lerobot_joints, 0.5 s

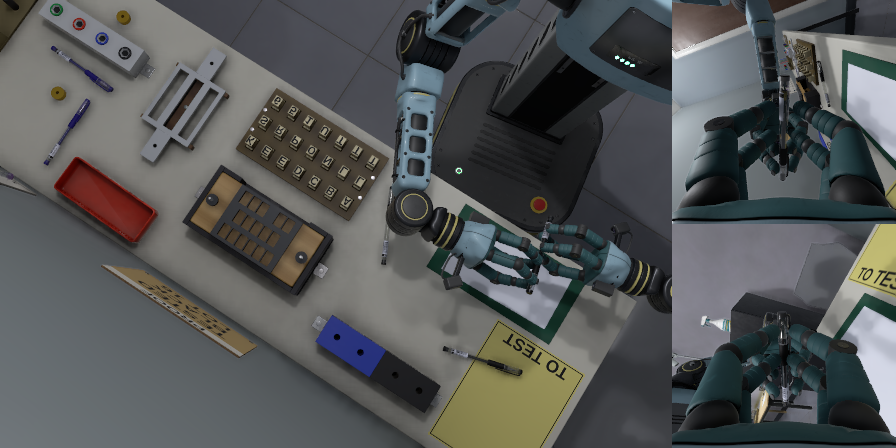R joints 8 20 -16 99 104 -71 85, 432 -19 155, 3 100 -8, 29 -8 -95, 8, tips 19 -12 131, 19 13 131, -19 11 131, -19 -11 131. L joints 5 37 -34 107 120 -52 -107, 373 -4 135, 2 -100 -5, 31 5 -95, 17, tips 19 17 130, 19 -16 130, -19 -16 130, -19 16 130. Torso joints 712. Base. Camera 594 -286 1186, -10 -5 -99, -40 91 -1
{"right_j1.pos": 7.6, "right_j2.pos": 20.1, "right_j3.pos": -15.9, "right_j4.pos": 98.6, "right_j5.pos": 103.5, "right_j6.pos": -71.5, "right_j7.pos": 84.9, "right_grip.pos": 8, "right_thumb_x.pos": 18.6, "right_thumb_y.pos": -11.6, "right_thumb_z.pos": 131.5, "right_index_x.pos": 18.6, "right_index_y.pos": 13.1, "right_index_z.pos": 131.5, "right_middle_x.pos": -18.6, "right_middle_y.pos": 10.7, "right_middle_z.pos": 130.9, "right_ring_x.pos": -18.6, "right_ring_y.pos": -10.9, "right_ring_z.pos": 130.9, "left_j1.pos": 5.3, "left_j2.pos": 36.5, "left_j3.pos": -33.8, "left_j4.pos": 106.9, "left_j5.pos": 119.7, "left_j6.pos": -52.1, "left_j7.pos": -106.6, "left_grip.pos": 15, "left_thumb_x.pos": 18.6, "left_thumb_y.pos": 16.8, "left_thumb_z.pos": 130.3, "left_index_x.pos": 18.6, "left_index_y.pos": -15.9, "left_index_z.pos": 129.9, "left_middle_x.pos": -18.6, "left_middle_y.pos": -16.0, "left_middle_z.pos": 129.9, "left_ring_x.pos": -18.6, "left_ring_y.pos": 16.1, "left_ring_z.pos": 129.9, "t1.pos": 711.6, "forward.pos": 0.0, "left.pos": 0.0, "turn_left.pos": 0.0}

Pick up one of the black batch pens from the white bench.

{"right_j1.pos": 7.6, "right_j2.pos": 20.1, "right_j3.pos": -15.9, "right_j4.pos": 98.6, "right_j5.pos": 103.5, "right_j6.pos": -71.5, "right_j7.pos": 84.9, "right_grip.pos": 0, "right_thumb_x.pos": 18.6, "right_thumb_y.pos": -6.3, "right_thumb_z.pos": 129.7, "right_index_x.pos": 18.6, "right_index_y.pos": 4.1, "right_index_z.pos": 128.9, "right_middle_x.pos": -18.6, "right_middle_y.pos": 4.6, "right_middle_z.pos": 128.6, "right_ring_x.pos": -18.6, "right_ring_y.pos": -4.7, "right_ring_z.pos": 128.6, "left_j1.pos": 5.1, "left_j2.pos": 36.6, "left_j3.pos": -33.6, "left_j4.pos": 107.0, "left_j5.pos": 119.6, "left_j6.pos": -51.9, "left_j7.pos": -106.9, "left_grip.pos": 0, "left_thumb_x.pos": 18.6, "left_thumb_y.pos": 8.3, "left_thumb_z.pos": 131.1, "left_index_x.pos": 18.6, "left_index_y.pos": -9.7, "left_index_z.pos": 130.9, "left_middle_x.pos": -18.6, "left_middle_y.pos": -9.7, "left_middle_z.pos": 130.9, "left_ring_x.pos": -18.6, "left_ring_y.pos": 9.9, "left_ring_z.pos": 130.9, "t1.pos": 711.7, "forward.pos": 0.0, "left.pos": 0.0, "turn_left.pos": 0.0}
